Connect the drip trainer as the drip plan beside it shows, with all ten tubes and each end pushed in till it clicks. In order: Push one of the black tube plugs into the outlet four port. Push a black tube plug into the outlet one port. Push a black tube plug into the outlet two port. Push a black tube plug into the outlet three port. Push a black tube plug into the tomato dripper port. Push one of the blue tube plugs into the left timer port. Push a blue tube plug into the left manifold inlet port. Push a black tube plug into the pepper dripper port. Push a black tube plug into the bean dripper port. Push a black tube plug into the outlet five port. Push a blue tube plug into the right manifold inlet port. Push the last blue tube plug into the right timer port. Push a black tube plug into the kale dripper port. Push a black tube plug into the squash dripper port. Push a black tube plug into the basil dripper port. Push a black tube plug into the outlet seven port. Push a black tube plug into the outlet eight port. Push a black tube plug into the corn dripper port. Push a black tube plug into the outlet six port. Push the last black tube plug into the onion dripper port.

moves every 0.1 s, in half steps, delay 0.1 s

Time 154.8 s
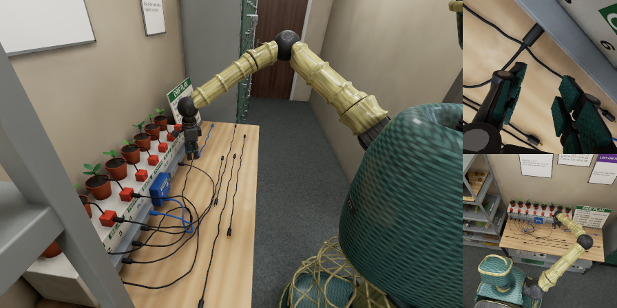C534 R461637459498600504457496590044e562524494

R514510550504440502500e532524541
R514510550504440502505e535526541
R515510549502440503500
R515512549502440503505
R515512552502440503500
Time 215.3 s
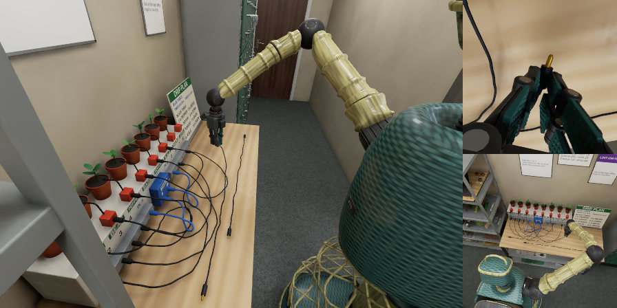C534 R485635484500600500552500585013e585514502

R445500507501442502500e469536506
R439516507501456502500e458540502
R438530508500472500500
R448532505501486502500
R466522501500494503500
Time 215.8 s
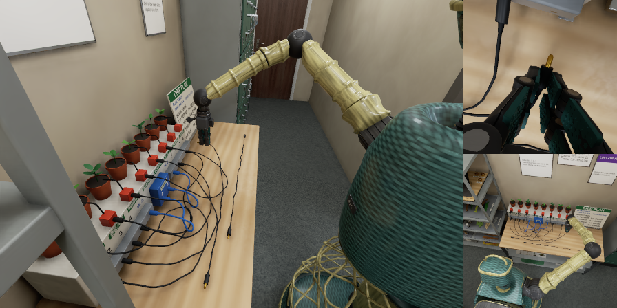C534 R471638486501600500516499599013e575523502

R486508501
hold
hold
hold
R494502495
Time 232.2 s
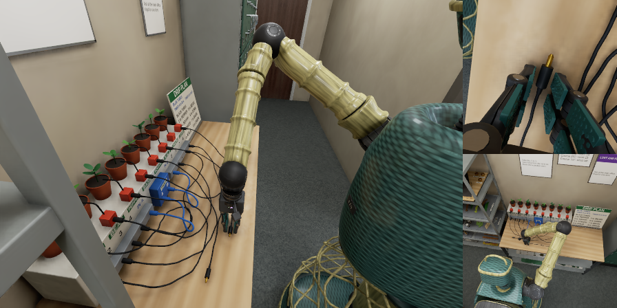C534 R507655370500600500401500512023e536516454

R500500500
hold
hold
hold
R500478500
R500452503500502500500
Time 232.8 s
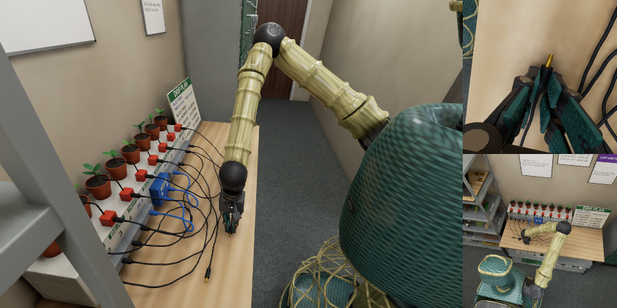C534 R507655370501600500401500512013e537515454

R494426515500510500500e541466534
R487414533500518500500e554464549
R473422564500532500500e563468562
R463440587500546500500e564478567
R457454602500552500500e562486563
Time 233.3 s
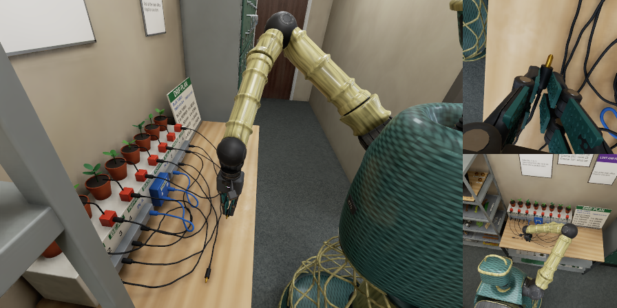C534 R503635380500600500405500531013e552507468

R455460606502554499500e559486556
R455462606502556499500e555488548
R455464606503556500500e550490542
R454462607503556500500e548490536
R454462607503556500500e545492531
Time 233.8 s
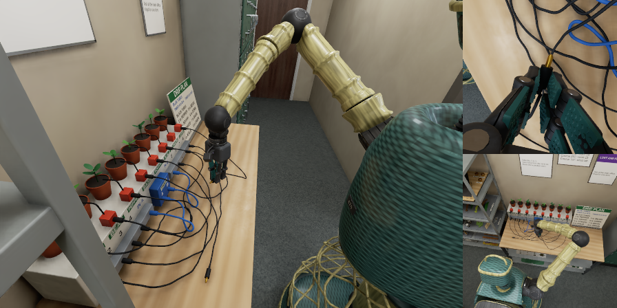C534 R491624409500600499433500574013e567504482

R455462606502556499500
R455464606502556499500
R455464606503556500500e528494516
R454464607503554500500e524496514
R454470607503554500500e515498509
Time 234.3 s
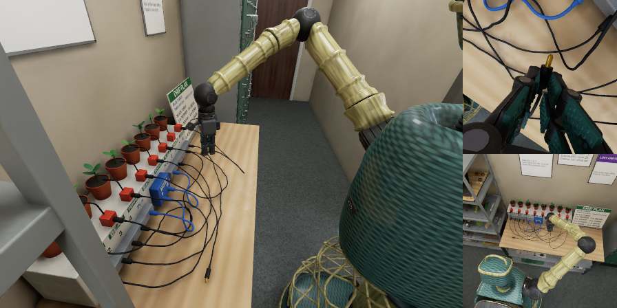C534 R481615436500600499474501597013e575503488

R454482597501550502500e502502506
R460516569501536502500e486512501
R467548539503520500500e469522496
R474564515503508500500
R480564503
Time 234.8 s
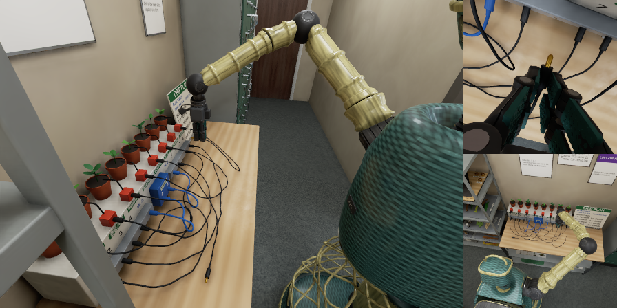C534 R469617458500600500513500599013e572508489

R483562501
R486562501e467530500
R483562501e468534502
R484562502
R487550500
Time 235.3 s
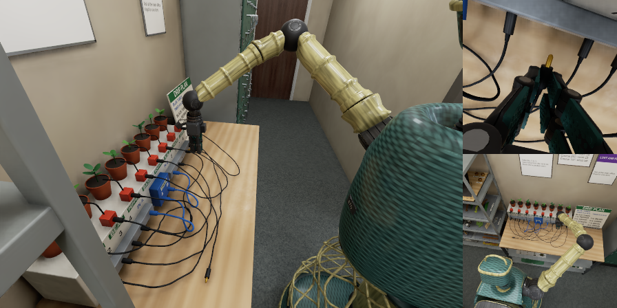C534 R465633459500600500513500599013e564514488

R492536499
R496518498
hold
hold
hold
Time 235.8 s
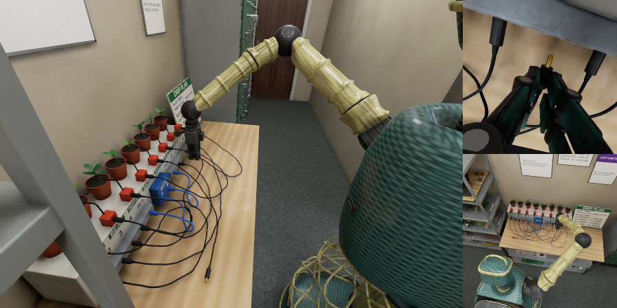C534 R463641459500600500513500599013e560518487

hold
R492502496
R485504494
R484504495
R483500498
R484498499
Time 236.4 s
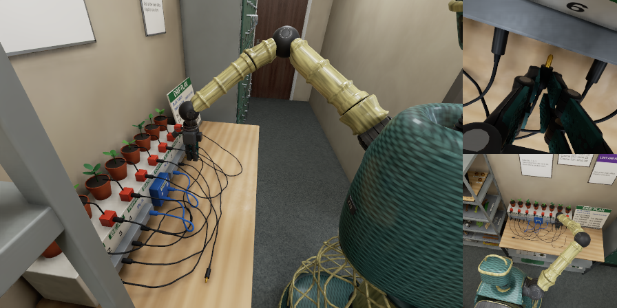C534 R460642458500600500513500599013e558519486

R486500501
R483500501e489512499
R480500500e489514499
R476500501
R474500502
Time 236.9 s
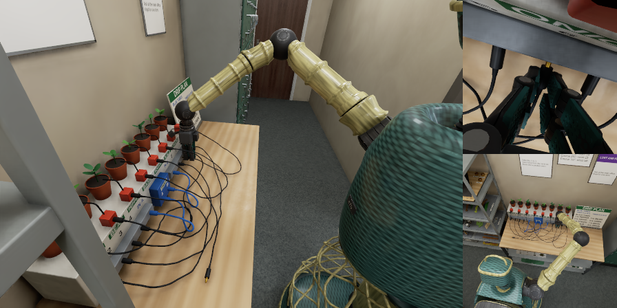C534 R456642459500600500513500599013e555521485

hold
hold
R496500501
R504500499
R507500499
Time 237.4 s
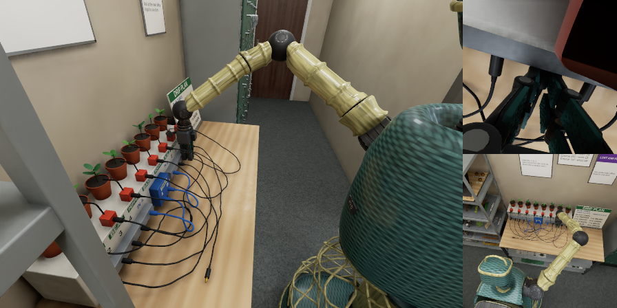C534 R454642459501600500513500599013e554522484

hold
hold
R503498498499500498515
hold
hold
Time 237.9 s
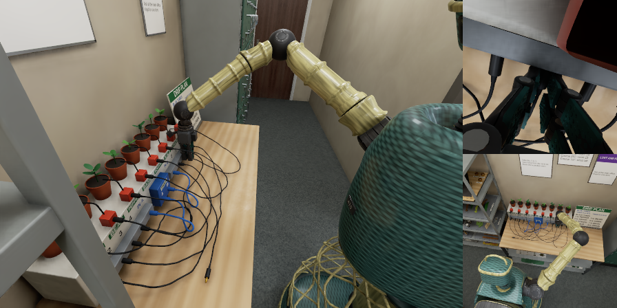C534 R455642459500600500513500599018e554522485

hold
R502488499
R503466498
R506436498e524470502
R509410498e532462503
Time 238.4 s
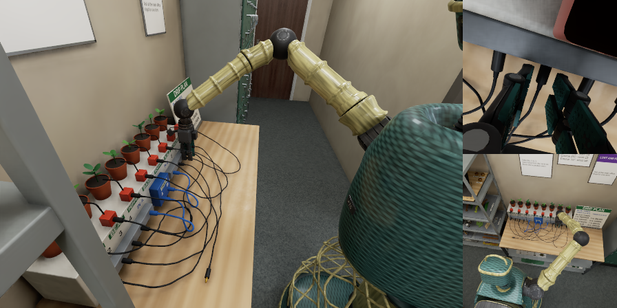C534 R455639459500600500513500599028e556520485

R510394497e538456501
R511384491502498499500e542452498
R517398467502490499504e534456491
R524434426502476499500e518464484
R529468397502464499505e502474476
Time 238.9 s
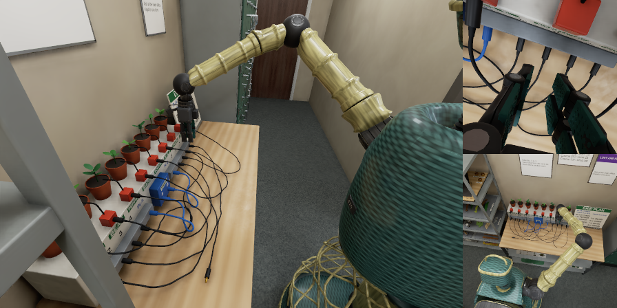C534 R458612456500600500510500600031e566508484

R529488384499460498500e492480473
R529500381499458498504e485486471
R531502380500458500500e480490468
R531502380499458498504e476492466
R531502380499458498500e475492464
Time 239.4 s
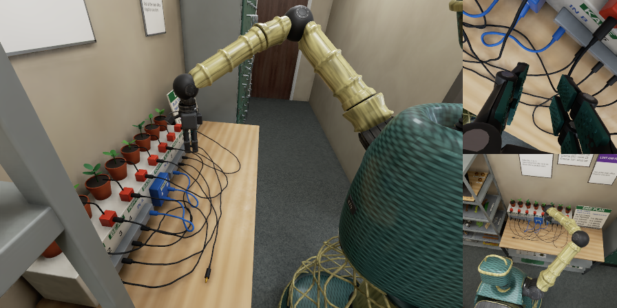C534 R466608425500600501473499596040e564502477

R529502381499458498503e472494461
R530502383497460500500e470496458
R529500381497460500504e468496456
R531500380500458500500e466496450
R529502381500458500504e464500447
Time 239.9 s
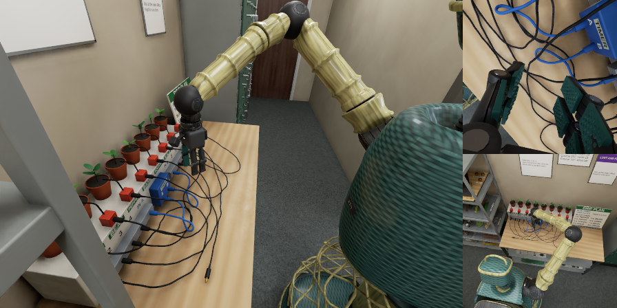C534 R475608390500600501435499576051e554500462

R529502381497458500500e463502445
R530502383497458500503e463504443
R530502383499458498500e464506437
R531502380499460498504e463508433
R529500381498460501500e462510431
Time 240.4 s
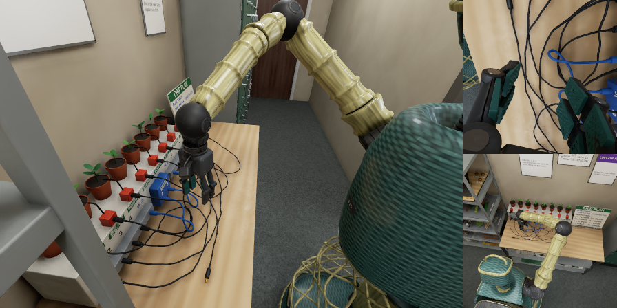C534 R482609360500600501412500548059e546500448

R530512385498460501503e460514429
R528534392499462498500e456524428
R519564417499470498500e455536436
R508596455497484500500e457544455
R505608486e461548472
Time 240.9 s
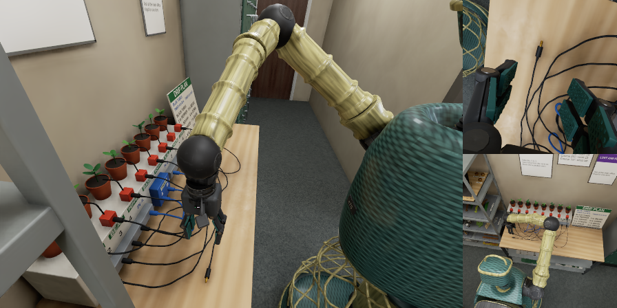C534 R489619330501600501401500514066e532508426

R502604499498500501500e466546479
R500584503e474538482
R500558500
R500532500
hold
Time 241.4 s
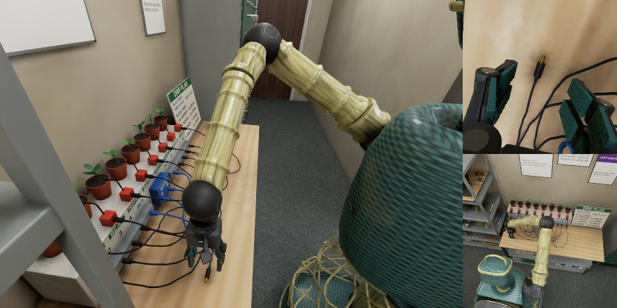C534 R489641329500600501401500513066e526516422

hold
R501500502
hold
hold
R502514506500500500460
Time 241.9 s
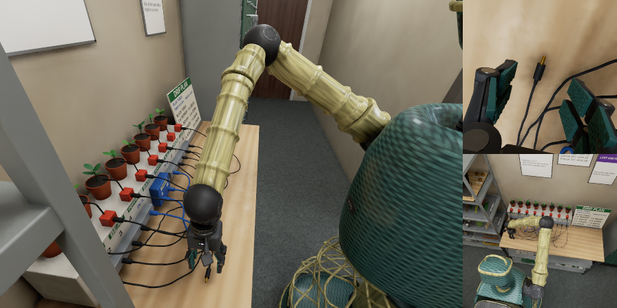C534 R489642329500600500401500513066e525516422

R505528509500502500460
R506536511500502500462
R506536511500502500500e490518503
R503532508
R501526504
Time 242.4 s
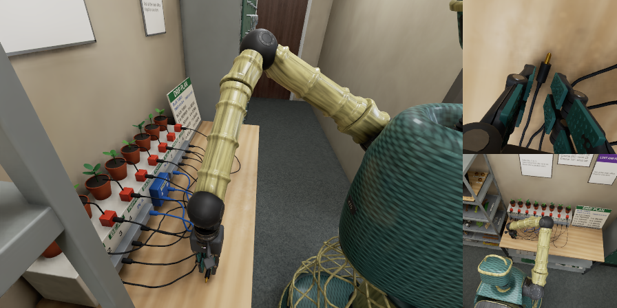C534 R490651332500600500401500515023e523520422

R500520500
R502516499
R500510500
hold
hold
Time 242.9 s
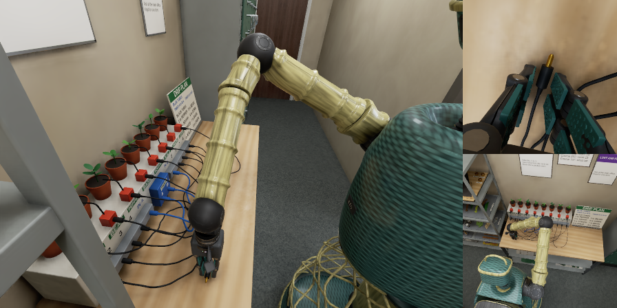C534 R490655332500600500401500515023e522522420

R502498499500500500477
hold
R500500500
hold
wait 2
R500478500
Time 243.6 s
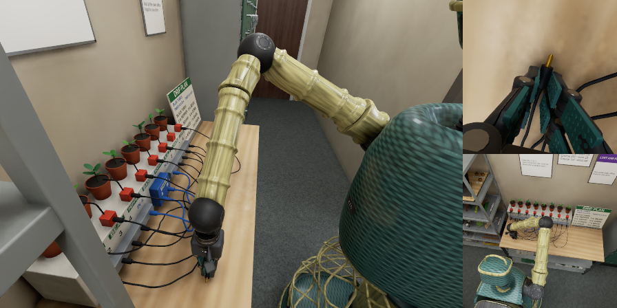C534 R491655332500600500401500515013e522522420

R500450500
R500420500e525464526
R501402504500502500500e531458534
R494396528500510500500e541450549
R489404554500520500500e546452563
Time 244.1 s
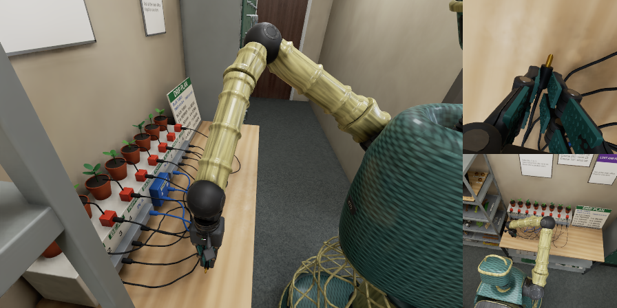C534 R490636333500600500401500516013e530511428

R483432586499530498500
R477460607500538497500
R474476616502542499500e545480577
R475480618502542499500e545484577
R476480620502542499500e546486573
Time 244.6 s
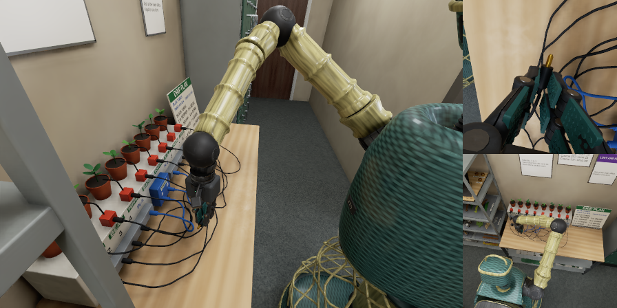C534 R485622356500600500410500543013e541504445

R474480619503542500500e547486567
R474480619503542500500e548490564
R474480619500542500500e547490560
R475480618500542500500e546492556
R475480618503542500500e545496551
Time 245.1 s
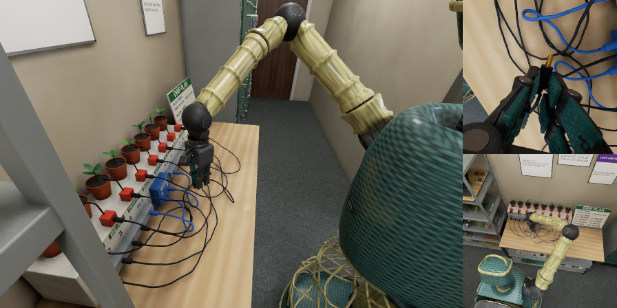C534 R479617389500600499434501575013e554501464

R474480619503542500500e544498547
R474480616502542499500e540500542
R474478616502542499500e538500539
R475480618503540500500e534502537
R472478618501540502500e531502534
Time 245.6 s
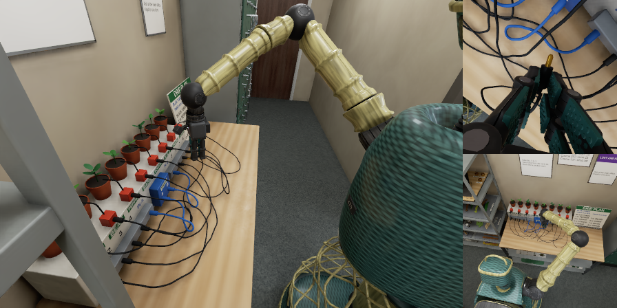C534 R472611425500600499472501596013e568502480

R472480618503542500500e526504528
R471486616502542499500e518508524
R467492607502538499500e508512517
R457512579503526500500e485520507
R450532549503516500500
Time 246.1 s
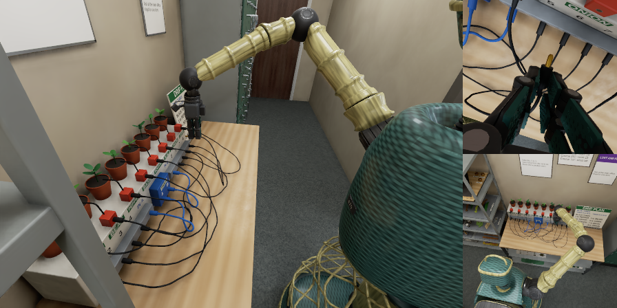C534 R464607456501600499508501600013e571506486

R454536523501508502500
R466528506501502502500
R486514498
hold
R500498497
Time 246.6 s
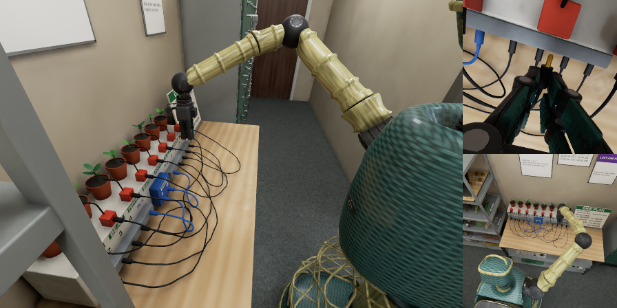C534 R456615461500600500514500599013e564510484

hold
hold
hold
hold
R499498496
hold
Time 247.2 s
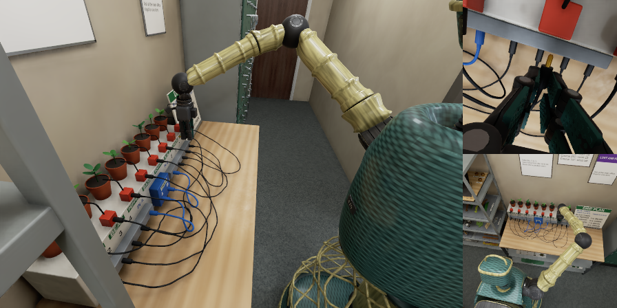C534 R456614461500600500513500599013e564509484

R499500498
R500500500
hold
R496500498
R489502496
R484504495
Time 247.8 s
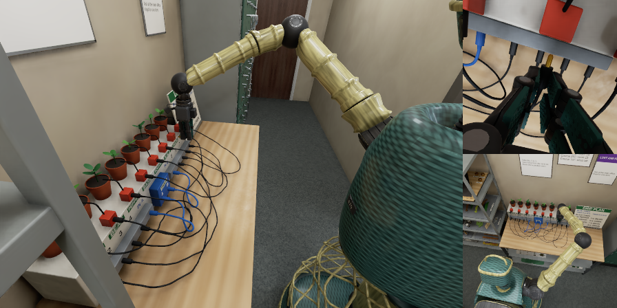C534 R455614460500600500513500599013e564510484

R485504497
R484502499
R486498501
R484498499
R480498500
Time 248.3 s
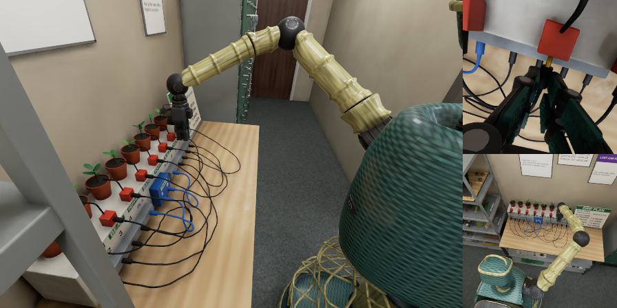C534 R450615460500600500513500599013e559511481

R478500502
R474500502e485514497
R477500503
hold
R491500502
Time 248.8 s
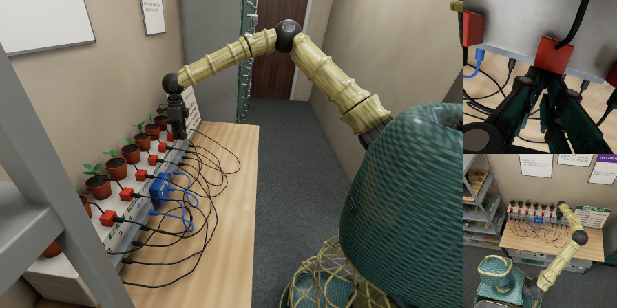C534 R447615461502600500513500599013e557514481

R500500500
R504500499
R504500499
hold
hold
R503500498500500500515
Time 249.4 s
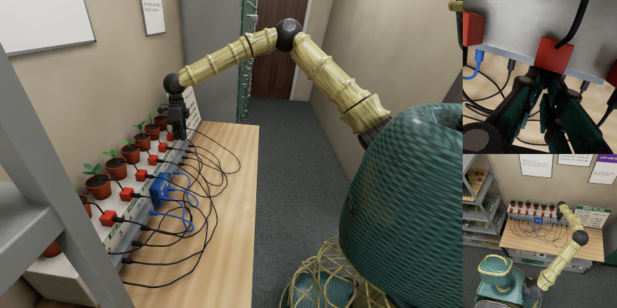C534 R448615460500600500513500599013e558513481

hold
hold
hold
R506488498
R514470495
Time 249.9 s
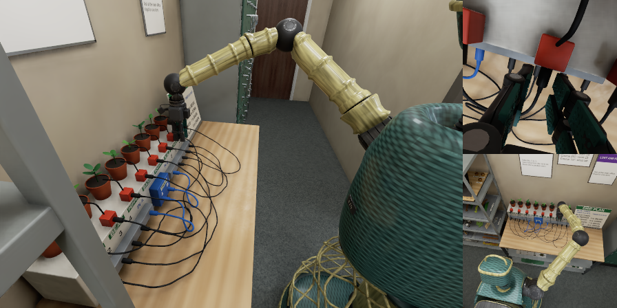C534 R448615460500600500514500599028e558513481

R534454481500500500506
R559452462e548458506
R578460444500500500512e556454507
R590472433e558452503
R595480426500500497507e556454497
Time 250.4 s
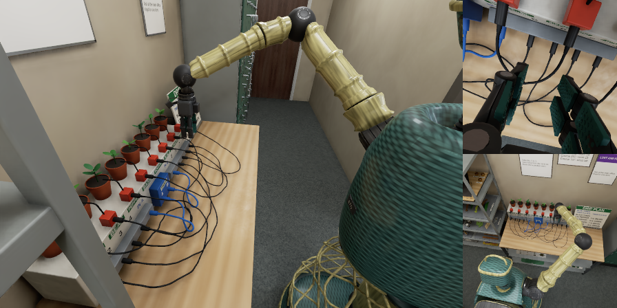C534 R465604449499600500513500599041e572501482

R596484425500500497500e554456494
R598484424499500498507e554458494
R598484424499500498500e549460492
R598484424499500498507e547462489
R595486424e546464484
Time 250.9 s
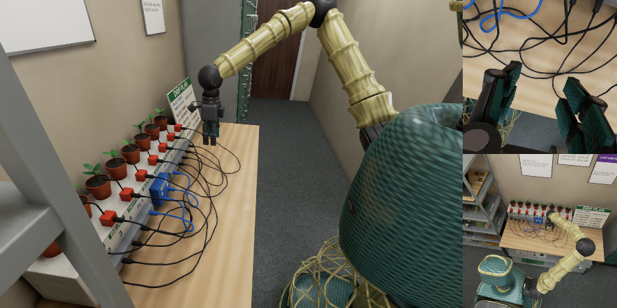C534 R491600429499600500514500599062e586489480

R592486429500500497506e543466484
R584486435e536470485
R565488447
R546494464
R527498479
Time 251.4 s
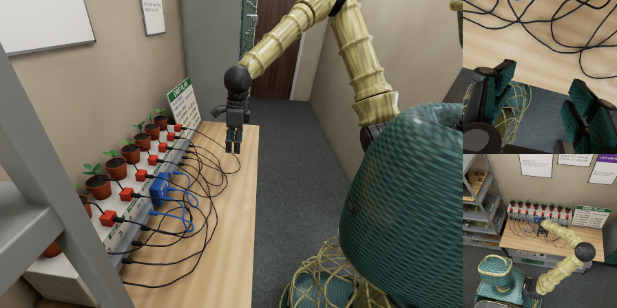C534 R510597413500600501514499599069e595481475

hold
hold
hold
hold
hold
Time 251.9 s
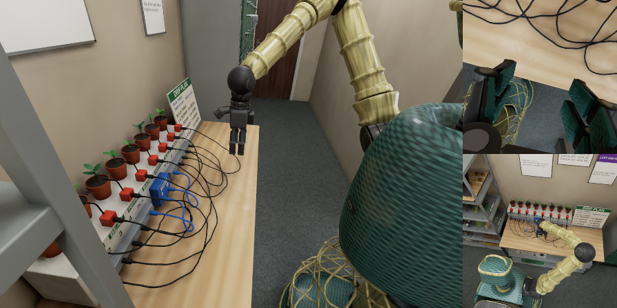C534 R511597412500600501514499599069e596480475

hold
hold
hold
hold
hold
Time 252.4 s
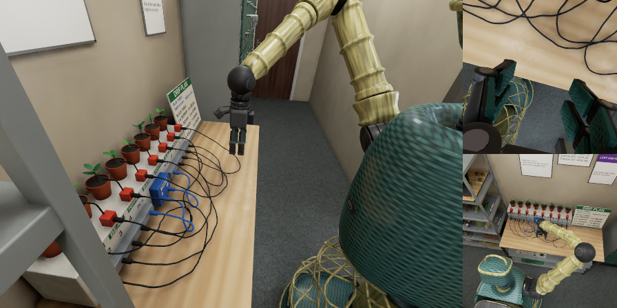C534 R511597412500600501514499599069e596480475

hold
hold
hold
hold
hold
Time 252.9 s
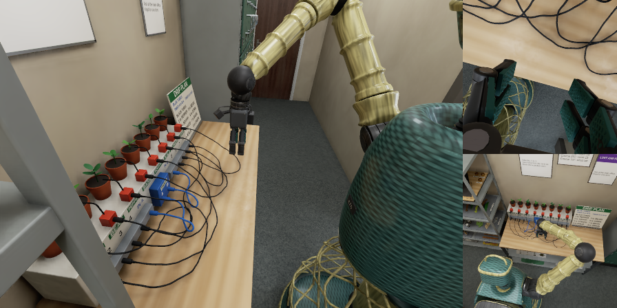C534 R511597412500600501514499599069e596480475

done
